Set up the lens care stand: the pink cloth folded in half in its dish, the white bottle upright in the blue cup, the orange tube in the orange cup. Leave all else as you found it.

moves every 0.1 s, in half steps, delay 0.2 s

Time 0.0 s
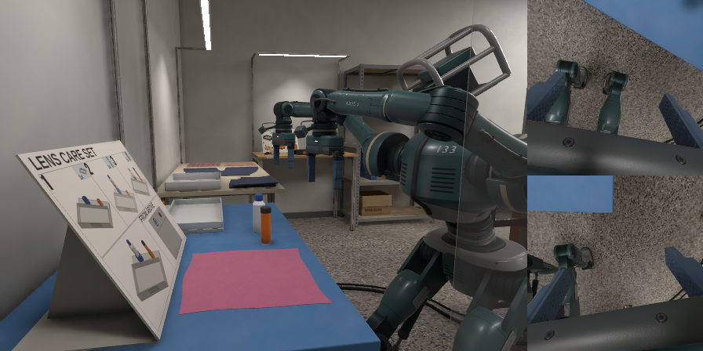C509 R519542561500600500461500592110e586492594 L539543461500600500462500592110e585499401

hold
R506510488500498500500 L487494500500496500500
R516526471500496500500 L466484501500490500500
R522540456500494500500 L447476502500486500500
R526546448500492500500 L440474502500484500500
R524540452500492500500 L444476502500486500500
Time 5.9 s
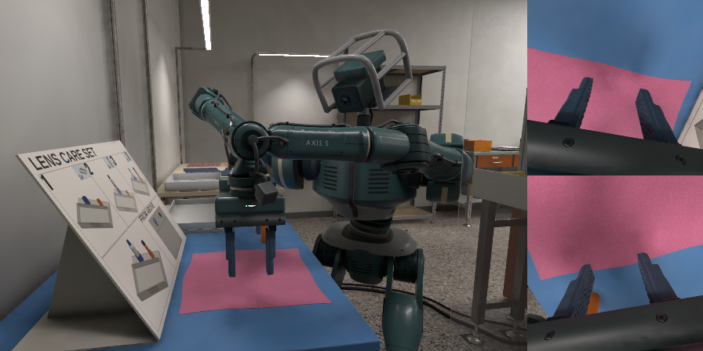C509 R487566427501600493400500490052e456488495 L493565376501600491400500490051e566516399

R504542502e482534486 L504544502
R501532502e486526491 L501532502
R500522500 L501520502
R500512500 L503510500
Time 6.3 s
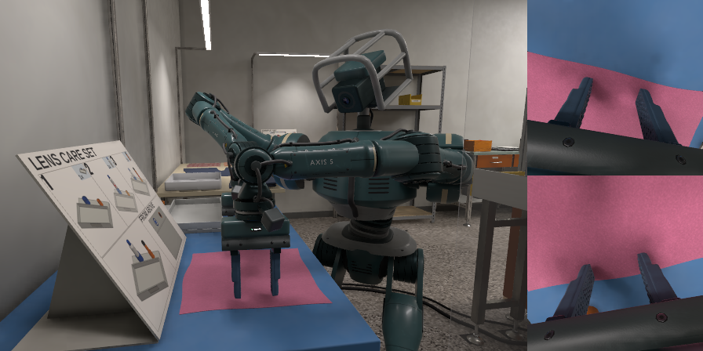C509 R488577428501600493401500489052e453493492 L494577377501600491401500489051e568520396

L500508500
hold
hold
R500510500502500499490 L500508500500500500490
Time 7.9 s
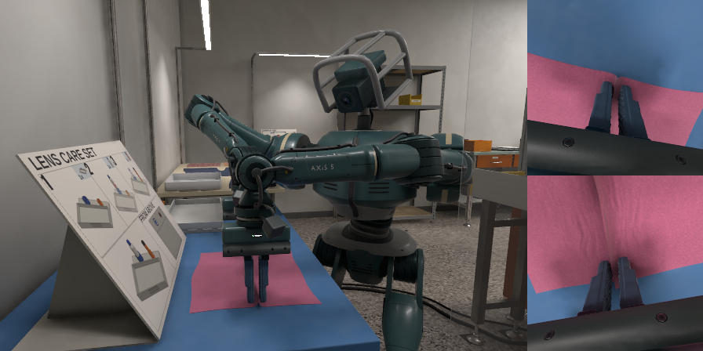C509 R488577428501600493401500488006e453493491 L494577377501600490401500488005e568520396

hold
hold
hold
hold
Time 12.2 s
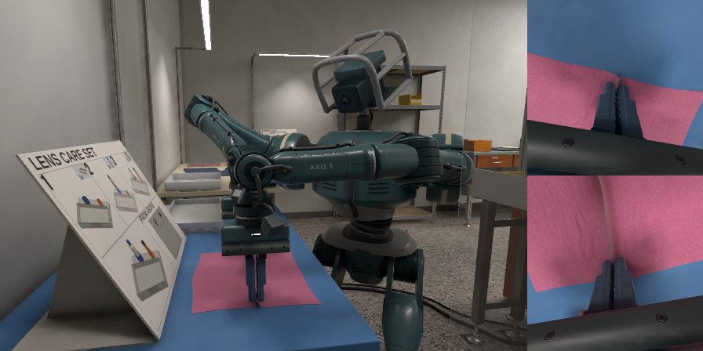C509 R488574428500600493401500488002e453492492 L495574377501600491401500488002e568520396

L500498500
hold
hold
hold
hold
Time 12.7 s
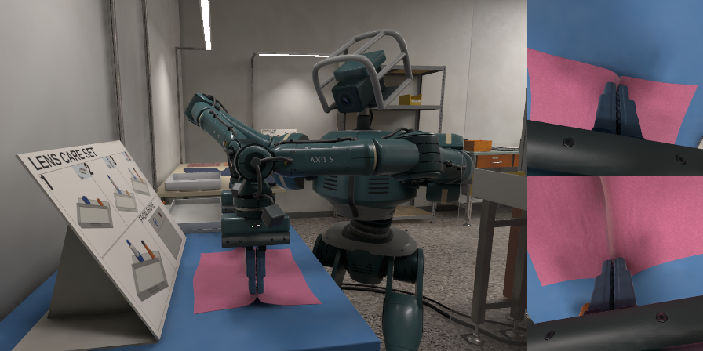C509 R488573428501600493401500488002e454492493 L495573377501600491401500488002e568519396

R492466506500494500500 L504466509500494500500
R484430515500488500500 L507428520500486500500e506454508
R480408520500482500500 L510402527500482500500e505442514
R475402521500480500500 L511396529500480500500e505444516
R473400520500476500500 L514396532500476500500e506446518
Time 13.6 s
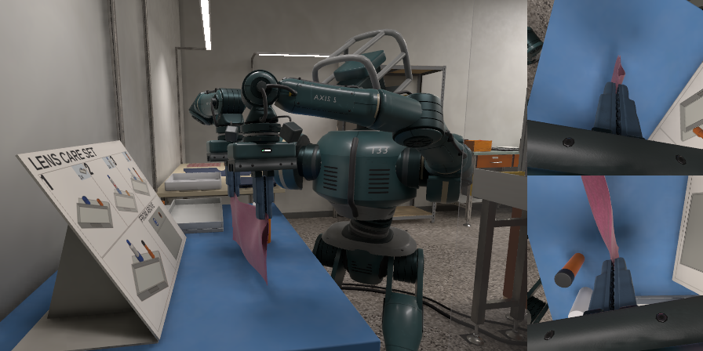C509 R479539436503600494408500461002e454490510 L499539388503600491408499460002e571500401

L502494503
hold
hold
hold
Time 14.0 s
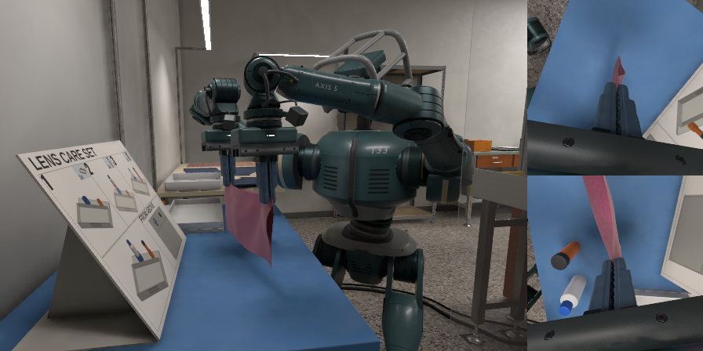C509 R478538436503600494409500458002e453490511 L500538389504600492409500458002e571499402

hold
L500500500500498500500
B500500498
B500499491
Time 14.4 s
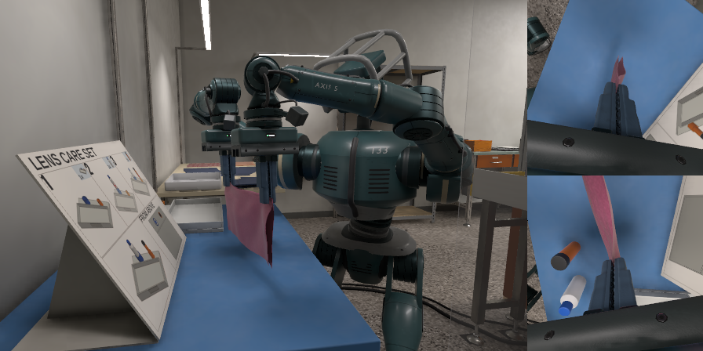C509 R478538436503600494409500458002e453490511 L500538389504600492409500458002e571499402

B500498479
B499497466
R498500501 B499496454
B499495444
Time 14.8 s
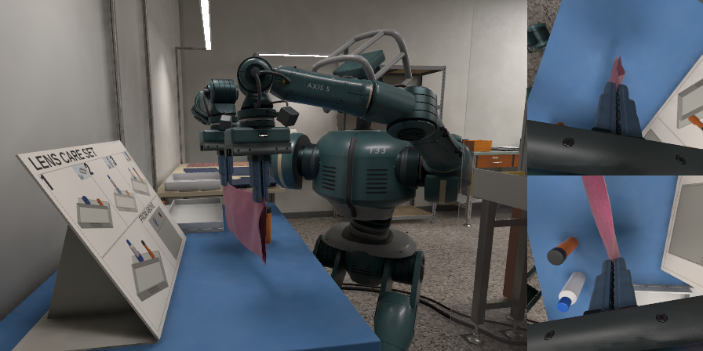C509 R475538442503600494407500463002e454490518 L494538394503600492407500463002e565499402

B499494436
B499494430
B499493426
B499493423
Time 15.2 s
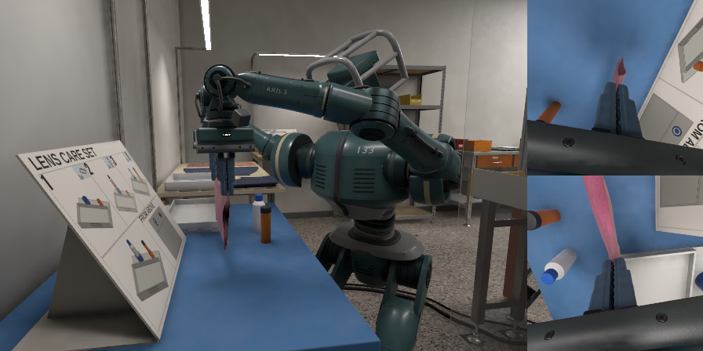C509 R466538463502600493402500481002e460490542 L475538412502600491402500481002e547499407

B499493423
B499494426
B499494431
B499494437
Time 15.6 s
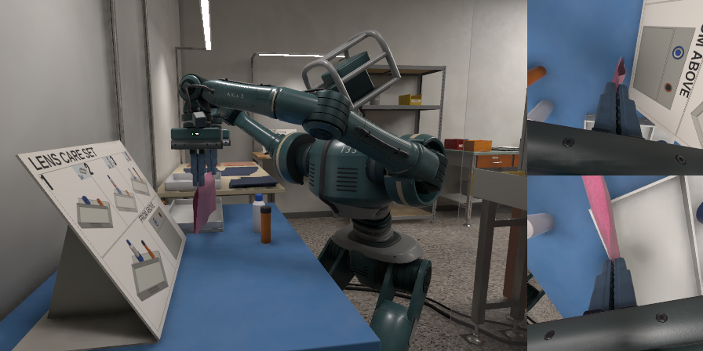C509 R460538491500600493400500504002e472490569 L458538439500600491400500504002e526499418

B500495445
B500496455
B500497467
B500498480
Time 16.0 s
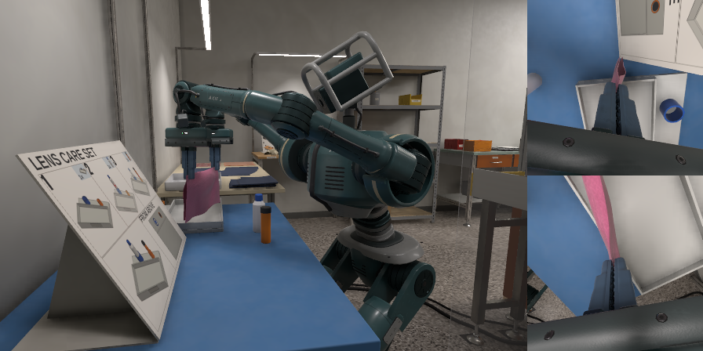C509 R460538512499600493402500521002e485490587 L449538461499600491402500520002e513499429

B500499491
hold
hold
hold
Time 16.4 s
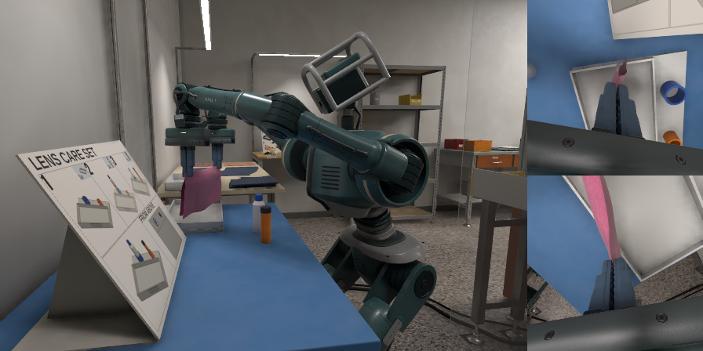C509 R460538517498600493403500525002e488490590 L447538466498600491403500524002e510499431

hold
hold
hold
hold
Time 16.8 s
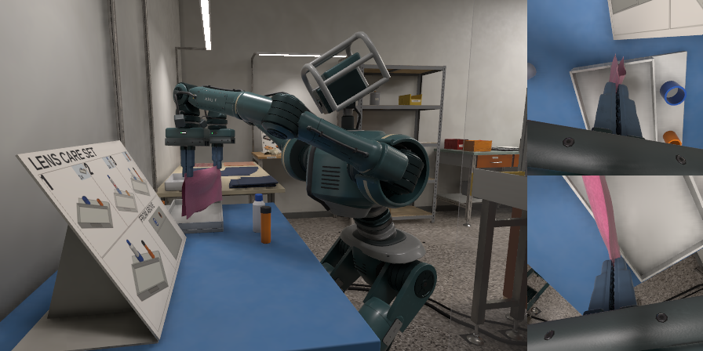C509 R460538517498600493403500525002e488490590 L447538466498600491403500524002e510499431

hold
hold
hold
hold
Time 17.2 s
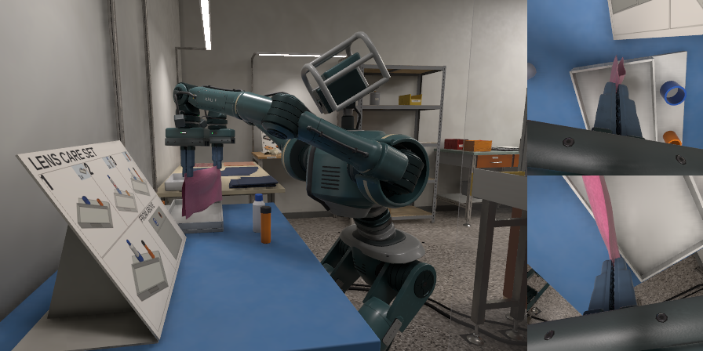C509 R460538517498600493403500525002e488490590 L447538466498600491403500524002e510499431

hold
hold
hold
R472500509502492509500 L486500505502492509500
R442498516503482518500 L476500511505484516500
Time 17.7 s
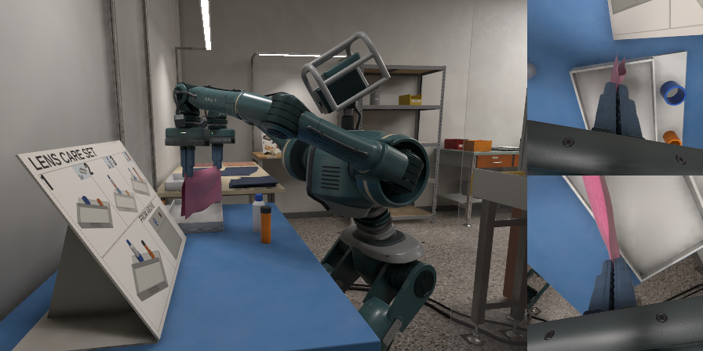C509 R460538517498600493403500525002e488490590 L447538466498600491403500524002e510499431

R424498519504478522500 L468500514507478522500
R420500520503476525500 L465498513506476525500
R419500518503476528500 L462498513505476526500
R419498518500476527500 L462498516505478526500
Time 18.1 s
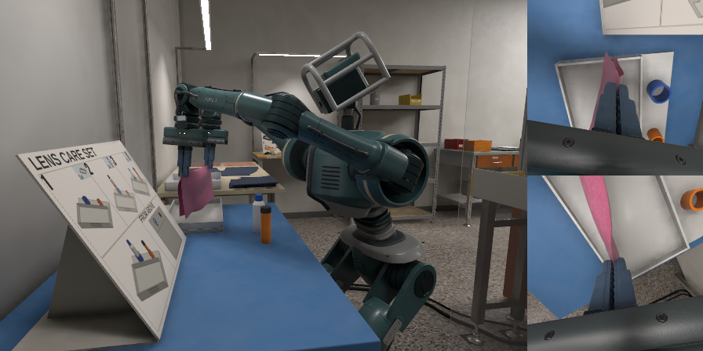C509 R448538520487599494401488512002e487492591 L442538469487599494401487511002e511498431

R420498517499478526500 L462498516503478525500
R422500516499478523500 L460498517502480523500
R435500513500482520500 L468500517500484520500
R451500511499488516500 L475500513501488514500
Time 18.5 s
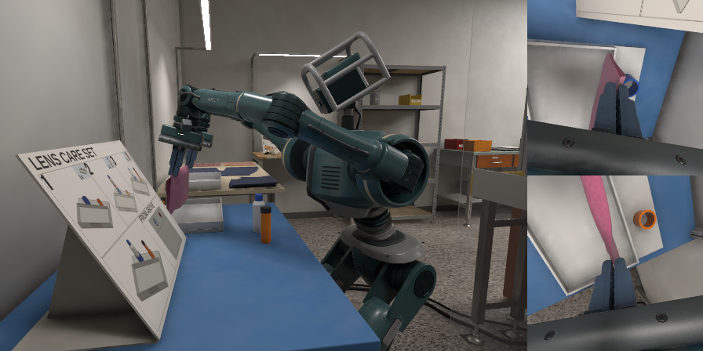C509 R430537523470595490405469495002e486495592 L434537472470595493405469494002e510498433

R474498505 L486498505500494507500
R491498502500498503500 L496500501500498503500
hold
hold
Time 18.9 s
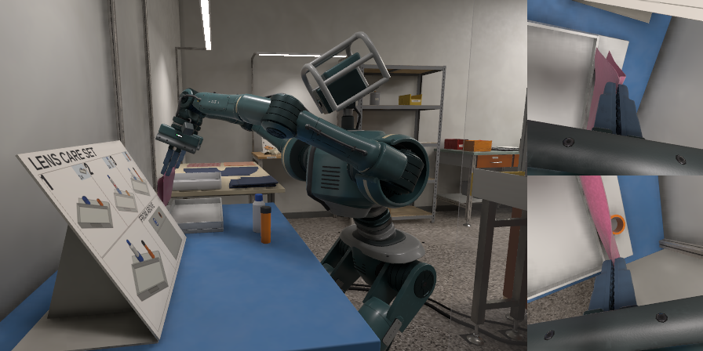C509 R422537525463592487409461488002e486496593 L429537474462592490409461487002e510499435

hold
hold
hold
hold
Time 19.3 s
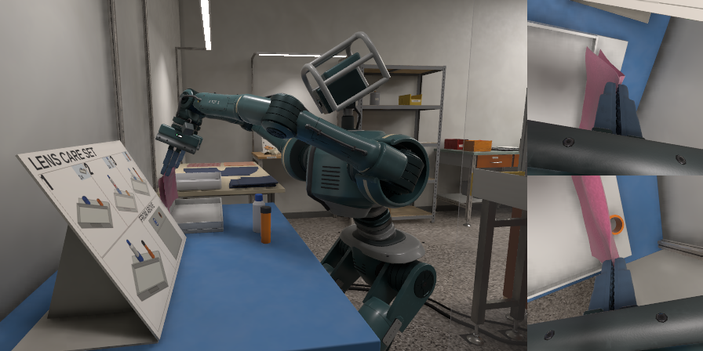C509 R422537525462592487409461488002e486497593 L429537474462592490409461487002e510499435

hold
hold
hold
hold
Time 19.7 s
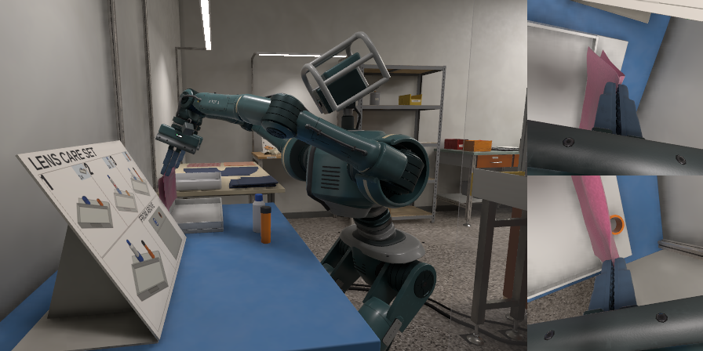C509 R422537525463592487409461488002e486497593 L429537474462592490409461487002e510499435

hold
hold
hold
R504524509 L503524510
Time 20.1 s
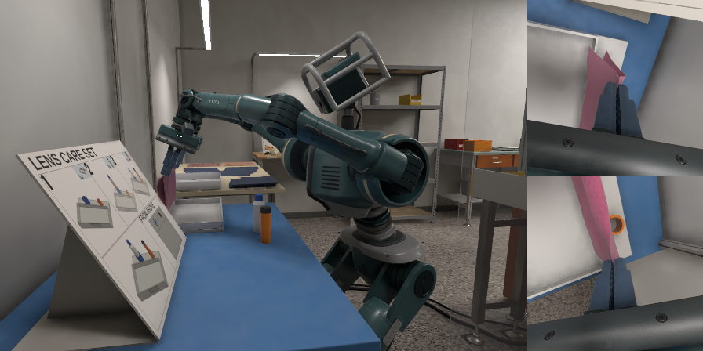C509 R422537525463592487409461488002e486497593 L429537474462592490409461487002e510499435

R511548519502500499500e502532523 L510548520500500497500e496508498
R525556521501500494500 L524558522501500494500
R541552515500500493500 L539552516501498494500
R552548509501500492500 L550548510501498492500
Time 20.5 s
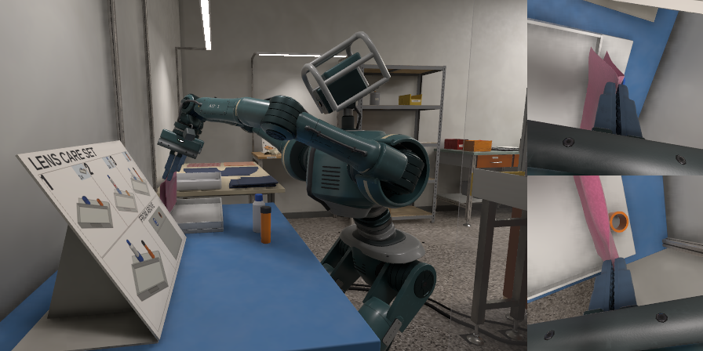C509 R423544528463592488408462488002e486501597 L431544477463592490408462487002e510500434

R555548507502498489500 L553548508502500489500
R552546506502498489500 L553548508502500489500
R548546507501500492500 L549544506501500492500
R545544507501500492500 L545544507501500492500e502504483
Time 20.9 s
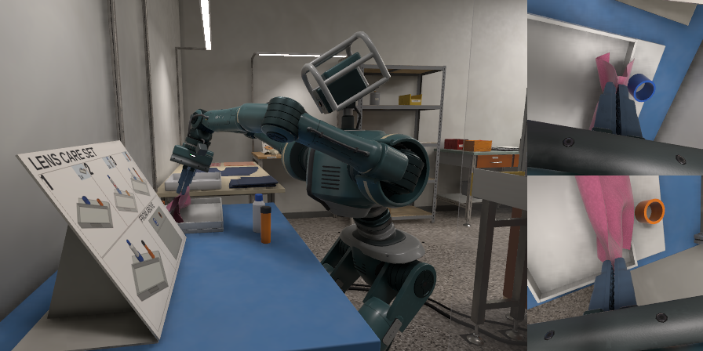C509 R434554530470595488406468487002e489506602 L441555479469595491406468486002e510501428

R542542506501500492500 L539544506501500492500
R536542505501500492500 L536542505501500492500
R535542504501500492500 L534542505502500493500
R532540503 L531538505502500493500
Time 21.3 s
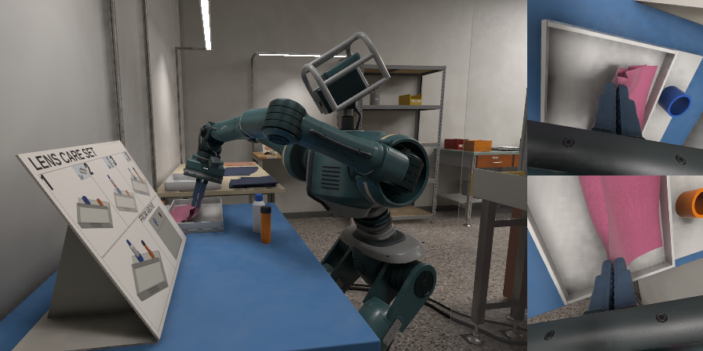C509 R444565532476596489404474487002e491511605 L452565480475597492404474486002e510503425

R528532504501498494500 L528534504501500494500
R517518502 L517520502
R506506501
hold
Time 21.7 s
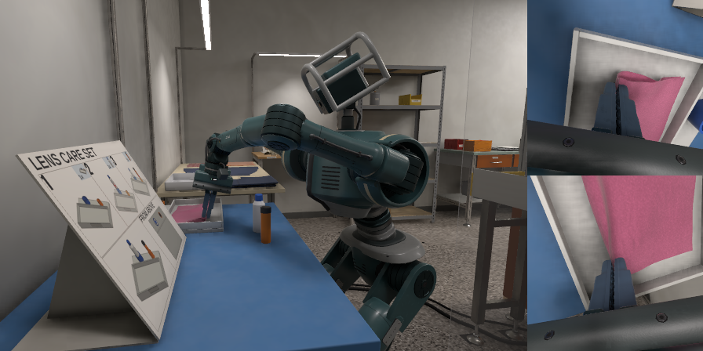C509 R450572532479597490403478486002e491514606 L457572481479597493403478486002e509505423

R500500500 L500500500
R500500500500500500518 L500500500500500500518
hold
hold
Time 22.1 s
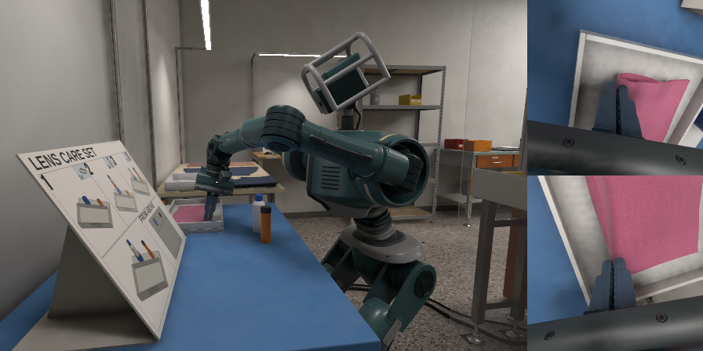C509 R450572532480597490403478486012e491514607 L457572481479597493404478486009e509505423

hold
R500494500 L500494500
R504472502 L504470502
R507444502 L507444502e511470502
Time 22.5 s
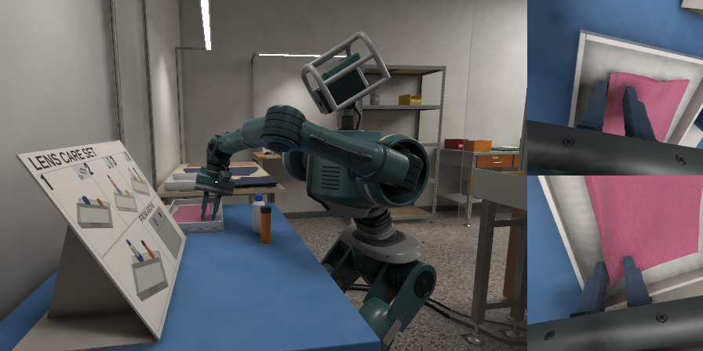C509 R450572532480597490403478486020e491514607 L457572481479597493403478486020e509505423

R512428503500504500500 L508428504e515462504
R516426501500506500500 L506424508e513466508
R527442493496516498500 L497438512e508478517
R535460484495524496500 L488458517499502498500e501490524
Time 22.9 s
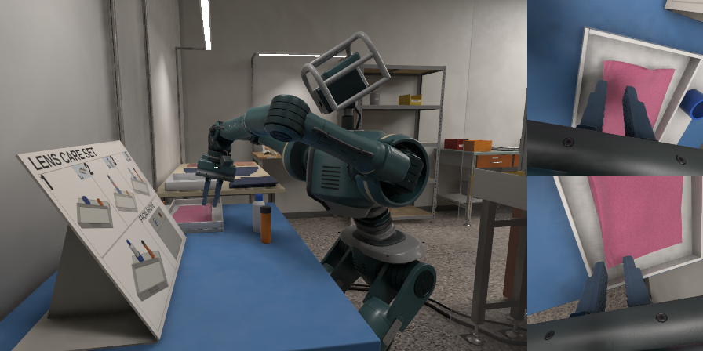C509 R452558533479597490403478488020e494511607 L459558482479597493404478486020e512498423

R531478485496522498500 L485476516499504498500e498496524
R522488489496516498500 L488486511
R514496495499510498500 L495494506
hold
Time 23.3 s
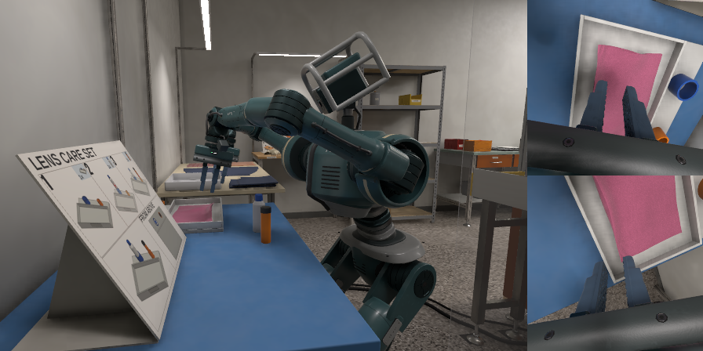C509 R459552530479597490402479504020e494508606 L456551485479598493403479488020e512497428

R500500500500500500500
hold
hold
B499504505
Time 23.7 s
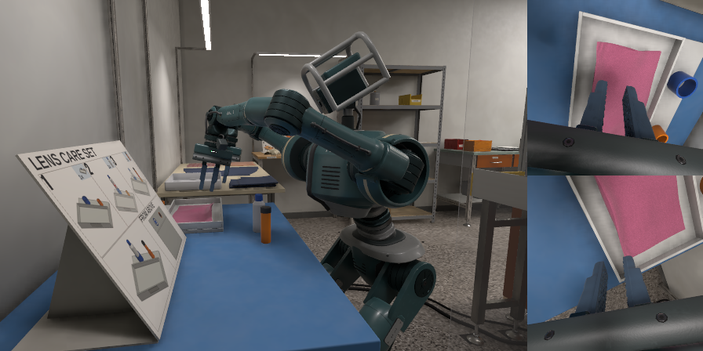C509 R459552530479597490402480505020e494507606 L456551486479598493403478488020e512497429

B497511513
L500500497 B494518521
B492524529
B490529534
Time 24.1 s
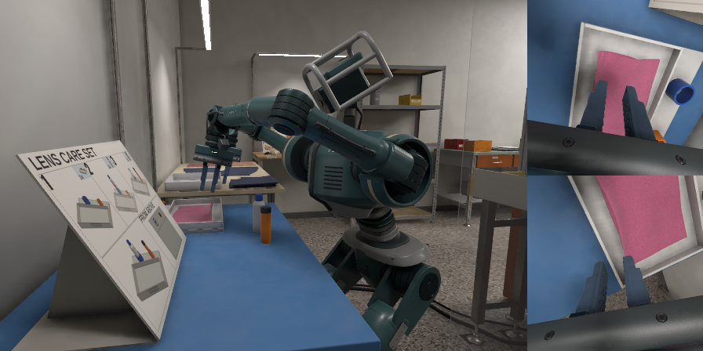C509 R461552523480597489402480502020e493507600 L459551478480598492404478484020e517497423

B489532538
B489533539
B489532538
R500500500 B490529535
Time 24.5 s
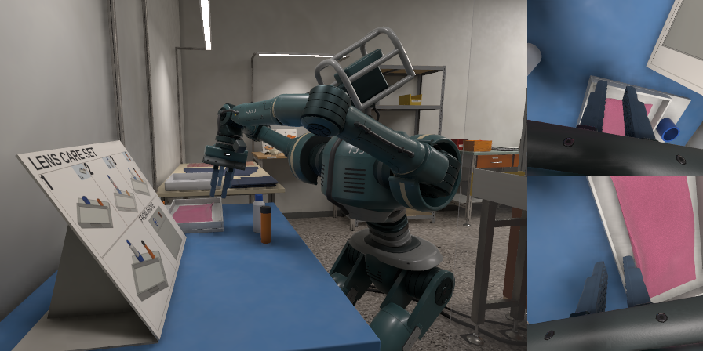C509 R468552500481597487402480491020e492507581 L472551456480598490406478474020e535497408

B492524530
B494518523
B496511513
hold
